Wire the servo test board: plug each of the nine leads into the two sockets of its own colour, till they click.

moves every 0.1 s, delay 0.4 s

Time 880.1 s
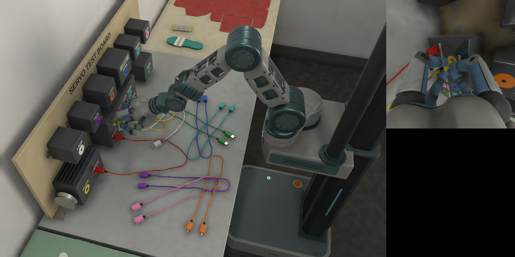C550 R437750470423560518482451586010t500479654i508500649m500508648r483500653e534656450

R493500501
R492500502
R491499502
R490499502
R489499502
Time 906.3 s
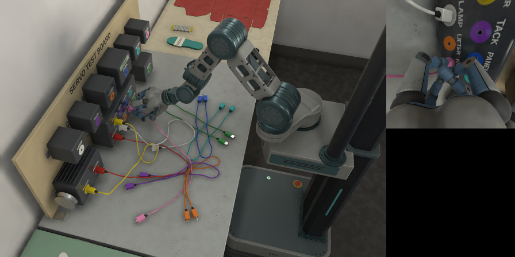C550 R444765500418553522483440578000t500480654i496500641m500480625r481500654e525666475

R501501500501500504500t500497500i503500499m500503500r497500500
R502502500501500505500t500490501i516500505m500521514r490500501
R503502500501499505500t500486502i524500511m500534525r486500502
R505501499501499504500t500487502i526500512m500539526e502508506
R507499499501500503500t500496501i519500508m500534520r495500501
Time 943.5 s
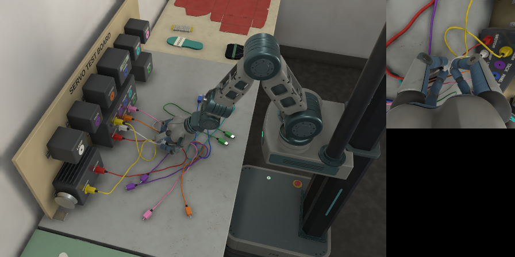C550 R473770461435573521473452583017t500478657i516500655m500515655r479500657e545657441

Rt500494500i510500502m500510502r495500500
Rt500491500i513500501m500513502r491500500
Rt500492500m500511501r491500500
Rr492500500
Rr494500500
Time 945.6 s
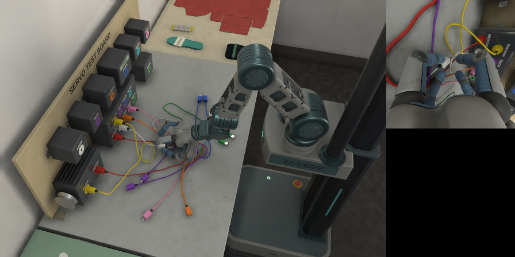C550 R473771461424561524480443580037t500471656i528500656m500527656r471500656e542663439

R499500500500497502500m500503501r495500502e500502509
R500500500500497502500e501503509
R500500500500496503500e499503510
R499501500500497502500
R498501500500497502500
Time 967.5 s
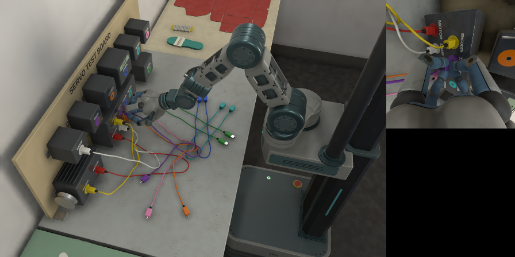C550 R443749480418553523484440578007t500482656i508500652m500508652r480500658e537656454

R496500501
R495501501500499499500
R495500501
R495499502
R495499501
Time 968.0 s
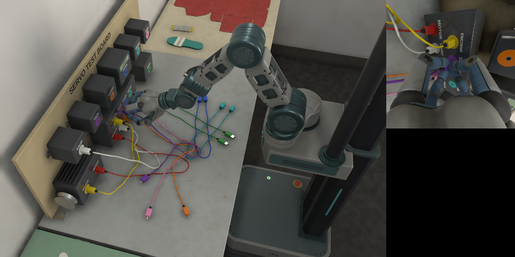C550 R442749481419553523483440578007t500482656i508500652m500508652r480500658e536656454

R494499502
R492499502
R491499502
R490499503
R488499503t500534476i464500466m500464466r551500455
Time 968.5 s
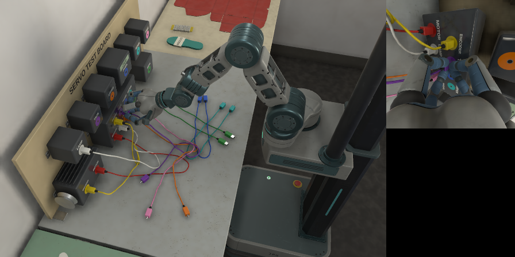C550 R440749481419554523482440578007t500482656i508500652m500508652r480500658e535657454

R487499503
hold
Rt500535475i463500465m500463465r552500454
hold
hold
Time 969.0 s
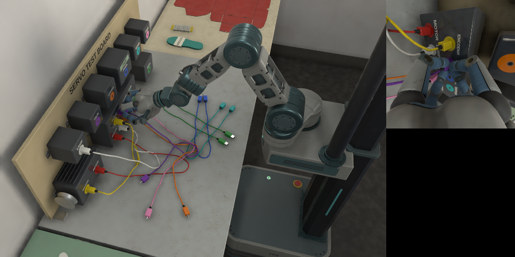C550 R439749481419555522482441578006t500483656i508500652m500508652r480500658e534657455

R496500501500500501500t500519489i479500484m500479484r531500481
R500500500500500500500t500499500i500500499m500501500r501500500
R501500500t500498500i502500500m500502500r498500500
R501501500501500502500t500497500i503500500m500503500r496500500
R501502500501500504500t500490500i512500502m500512502r491500499
R502502500501500504500t500484500i518500503m500518503r486500498
R503501500501500504500t500484501i518500504m500518504r489500499
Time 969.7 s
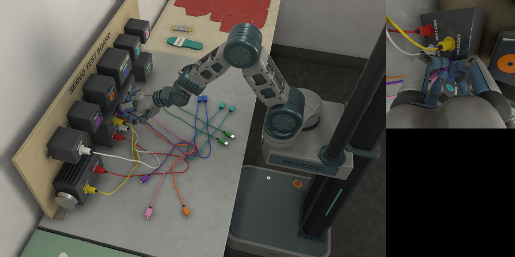C550 R439749481420555523481441578009t500481656i509500652m500509652r479500658e534657455

R504500499501500504500t500494501i514500503m500514503r495500500
R505500499501500504500i512500502m500511502
R508499498501500503500t500504500i505500502m500505502r504500500
R515497496500500500500t500501500i500500501m500500501r501500500
R521492495499500497500t500508497i486500496m500486496r512500496
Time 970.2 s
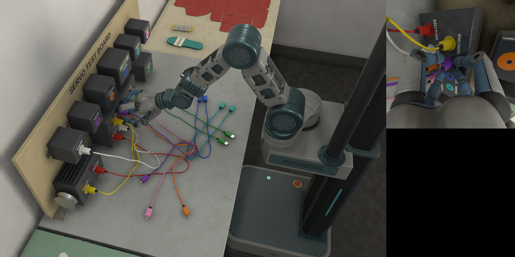C550 R440749481417550524485438577045t500463657i527500655m500527656r465500657e534658455

R528486493499500495500t500503500i498500500m500498500r502500500
R531480490499499495500t500509497i488500495m500487495r513500495
R534478480499497496500t500497501i504500501m500504501r497500501
R535480469499494497500t500498502i505500502m500505502r496500502e549485481
R534484461499491498500t500496502e551492479
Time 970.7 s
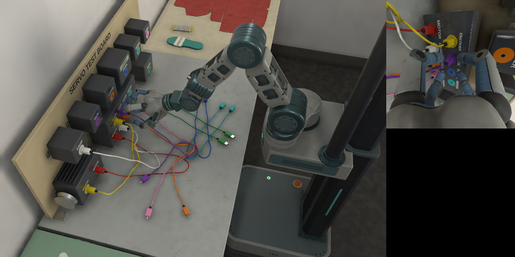C550 R446748480416549524486438577045t500467657i531500657m500531657r468500657e538655453

R531487456500489500500e547496480
R527491454500488501500m500502500e538497485
R522497452500487500500
R513503449500486500500
R507509447500484500500
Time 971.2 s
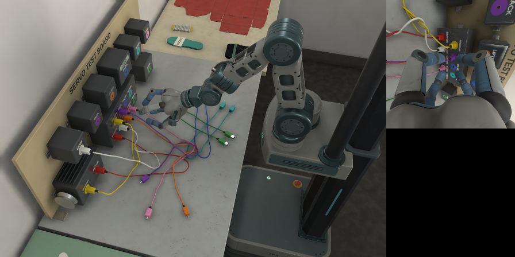C550 R463738466417554516476440577042t500469658i530500657m500530657r470500657e562647445

R502515448500483500500
R497518449499483500500
R495520451499483500500
R494521456500483500500
R491522469500484500500
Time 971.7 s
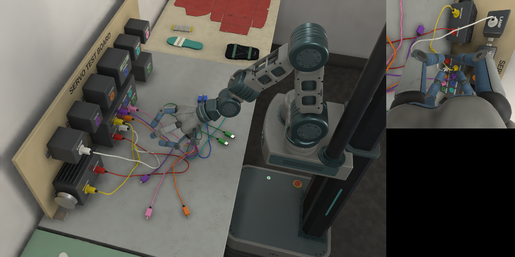C550 R473738437416553492456440567044t500468657i531500658m500532657r469500658e571647439

R489523483499485500500
R486525496499486500500
R485526504499486500500
R484527508500486500500
R484526511500487500500
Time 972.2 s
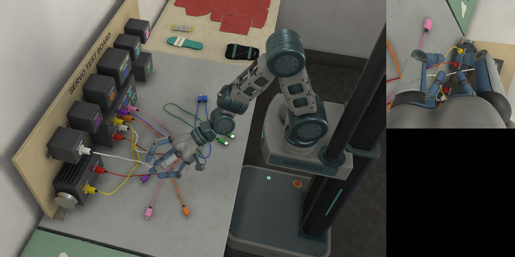C550 R470748415421554470440440552044t500468657i531500658m500532657r469500658e557652439

R487521514499490500500
R490515516499494500500
R492509518
R494506518500499500500
R496506515
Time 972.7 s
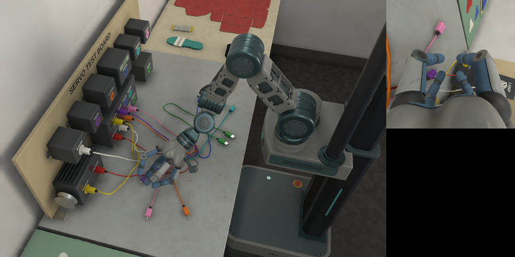C550 R462763416432554450428440535044t500468657i531500658m500532657r468500658e532667456

R497508511
R499510505
R500511502
R500507501
hold
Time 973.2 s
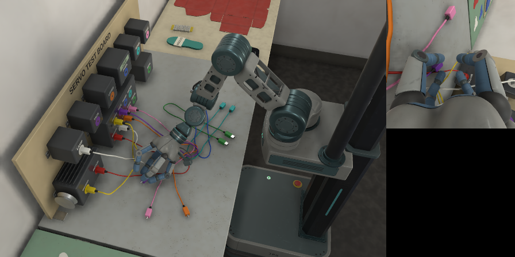C550 R459768424434553447427440532044t500468657i531500658m500532657r469500658e527672463

Rr499500500
hold
Rr498500500
R501500500500498500500
R501500500500496500500
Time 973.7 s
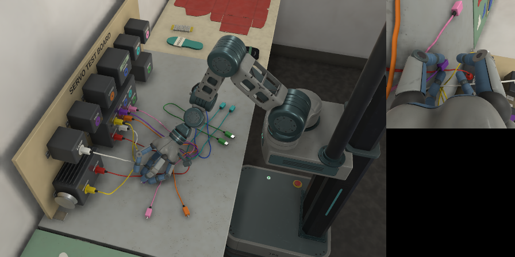C550 R459771425434553447427440532044t500469657i531500658m500532657r470500657e525674465

R500501501500496500500
R500501501500496500500t500505500i495500500m500495500r503500501
R501502501
R501504501t500504500i495500500m500495500r504500500
R501503501t500503499i494500498m500495498r505500498
Rt500508497i486500495m500487495r512500495
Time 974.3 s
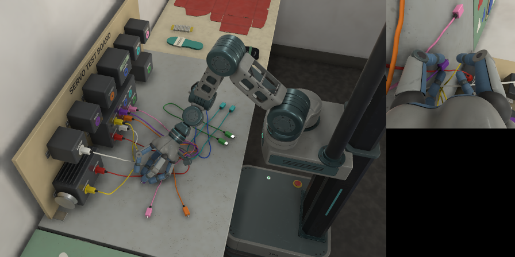C550 R459771425437554444425440527042t500470657i531500658m500531657r470500657e525674466

Rt500500501i501500500m500500501r499500500
Rt500497501i493500501m500492502r496500502
Rt500511495i485500493m500486493r517500492
Rt500527485i463500475m500464475r538500476
Rt500536475i456500458m500457458r549500458
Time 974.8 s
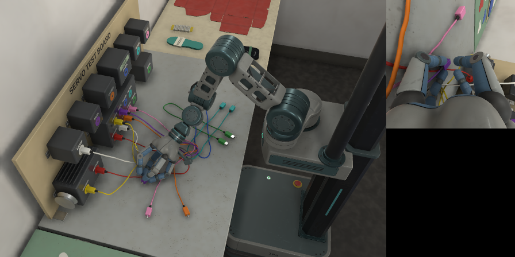C550 R460772425437554444425440527025t500477656i520500655m500521655r478500655e524675467

R500497500t500534477i465500467m500465467r546500460
R501492499m500466469
R503488498i467500469r545500461
R505486497
R509484495499500500500
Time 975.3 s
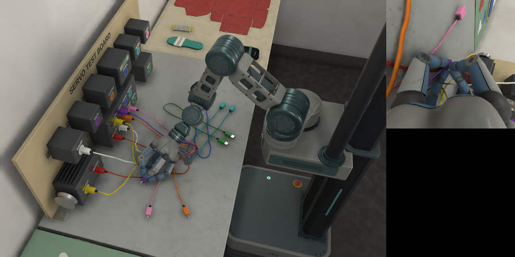C550 R460772425437554444425440527010t500480655i507500650m500509650r482500655e524675467

R513481492
R514480491
R511484493
R507490496
hold
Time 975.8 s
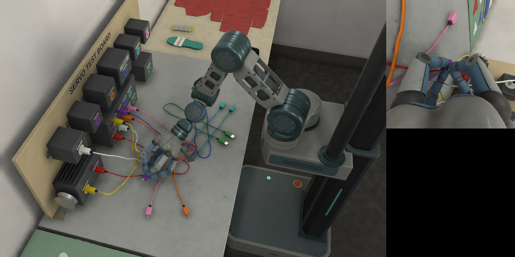C550 R464764423437553443425440528010t500480655i507500650m500509650r482500655e530668464

hold
hold
hold
R501492500501506499500
R503483500502513498500
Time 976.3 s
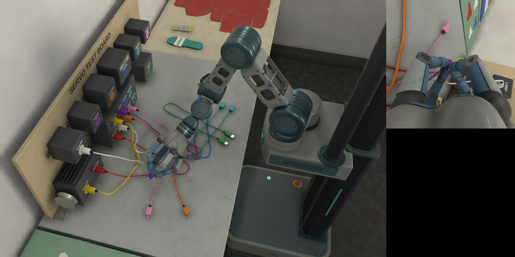C550 R467759421437553443425440528010t500480655i507500650m500509650r482500655e534664461

R505476499502518498500
R504473500502521497500e553474458
R501471503502523498500e557478458
R497468505502525499500
R487466511501527500500
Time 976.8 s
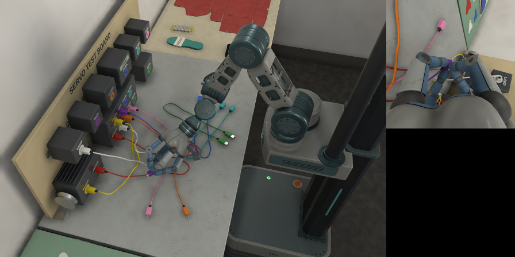C550 R468755421432555452427441536010t500480655i507500650m500509650r482500655e539659457

R478462516500530502500
R472459519500533503500
R468458521500533504500
R467463520501529504500
R468472519501524503500
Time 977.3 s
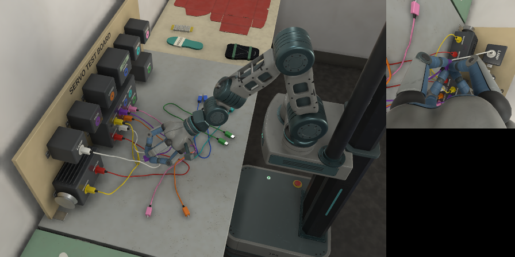C550 R463737426419557490452442565010t500480655i507500650m500509650r482500655e567648435

R467484517501516502500
R465495515501508501500
R468500513501503501500
R474502511
R480502508
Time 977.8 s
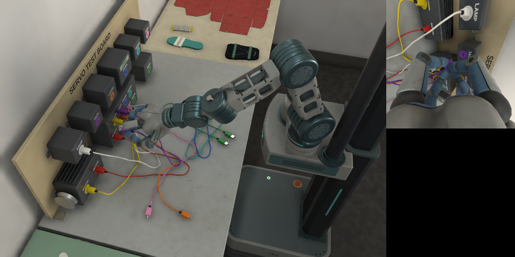C550 R446720437420553528488440579010t500480655i507500650m500509650r482500655e560652427

R485501506
R492501503
R498500501
hold
hold
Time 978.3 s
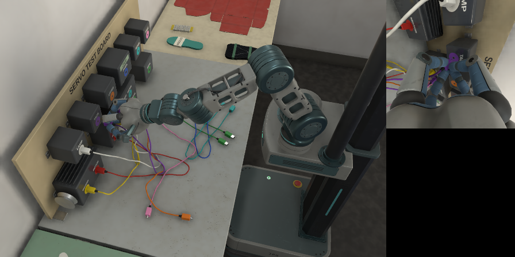C550 R433721443421552531491439579010t500480655i507500650m500509650r482500655e548656429

R498500501
R496500502499500501500
R495500502
R496500502
R496500501
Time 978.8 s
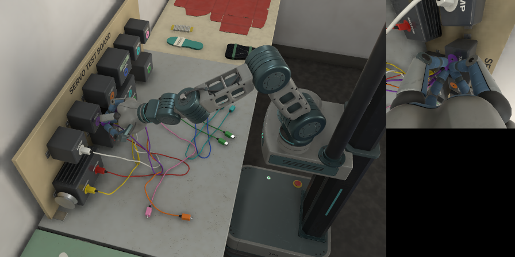C550 R432721443420552531491439579010t500480655i507500650m500509650r482500655e547656429

R496500501
R495499501
R494499501
hold
hold
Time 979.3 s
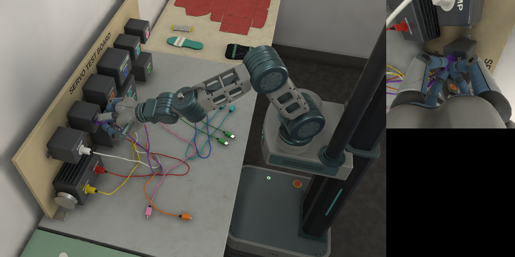C550 R430721444420552531491440580010t500480655i507500650m500509650r482500655e546657429

R494499501
R492500502
R490500502
R489500502
R489500502
R490499502
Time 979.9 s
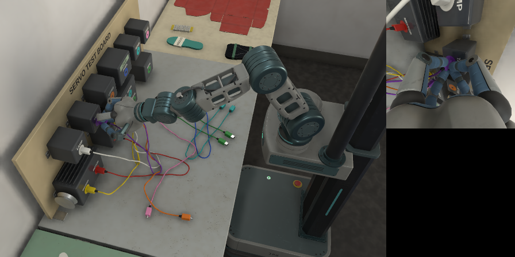C550 R430721444420552531491440579010t500480655i507500650m500509650r482500654e545657429

R489499502
hold
hold
R495499501500500501500t500529481i471500475m500471475r541500467
R499500500t500521488i478500484m500478484r531500479
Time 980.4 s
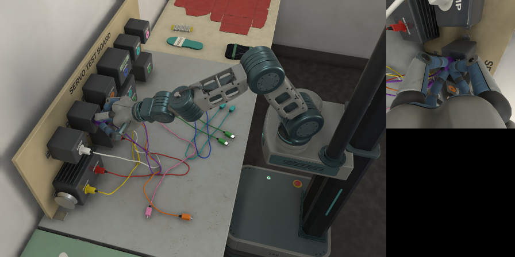C550 R429721444421553531490440579010t500480655i507500650m500509650r482500654e543658430

R500500500t500508496i492500495m500492495r512500494
R500500500500500502500t500499500i501500500m500501500r499500500
R500500500501500503500t500497500i503500500m500503500r497500500
R501501500502500504500t500496500i504500500m500504500r496500500e503506495
R502502500502500505500t500489501i516500503m500515503r488500501
R504501499502500505500t500486502i519500505m500517505r485500502
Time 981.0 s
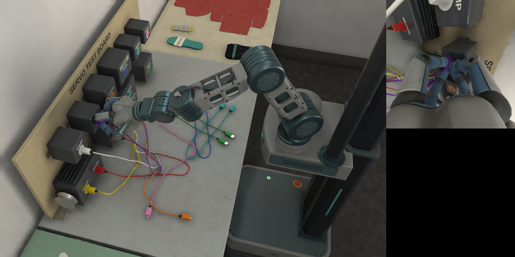C550 R429721444421553531491440579012t500479655i508500651m500510651r481500655e544657430

R506500499501500504500t500491502i518500505m500516505r488500502
R509500498t500501501i508500503m500508503r498500501
R516497496500500499500i503500502r503500501
R524495494499501497500t500504500i501500501m500501501
R534495494498502494500
